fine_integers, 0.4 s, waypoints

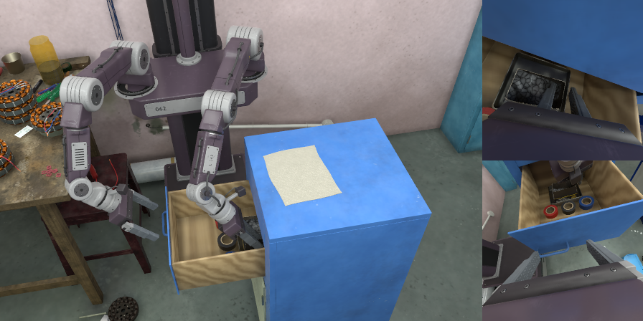R 462 -182 104, 0 65 -76, 100 0 0, 110. L 561 125 49, 19 56 -80, 97 -1 23, 32. Camera 1362 4 1207, -71 8 -70, 16 99 -5
46185,-18228,10437,-18172,-18112,-6633,11000,56067,12476,4876,-18891,-20149,-8323,3226

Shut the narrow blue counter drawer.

46208,-18163,10445,-18173,-18113,-6635,11000,51900,9277,18096,-18906,-19547,-7177,3226
